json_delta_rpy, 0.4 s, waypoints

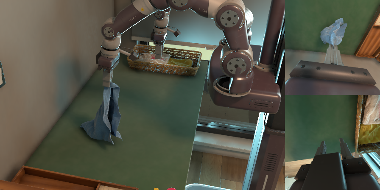R 414 -311 965, 1 -1 -100, 0 -100 1, 46. L 522 194 1062, 11 1 -99, 6 100 1, 3. Base. Camera 127 1312 1744, 19 -83 -53, -97 -24 2

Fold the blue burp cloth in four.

{"left": {"position": {"x": -20.0, "y": -55.0, "z": 25.1}, "rotation": {"roll": -0.6, "pitch": 0.3, "yaw": -4.1}, "grip": 0.00}}
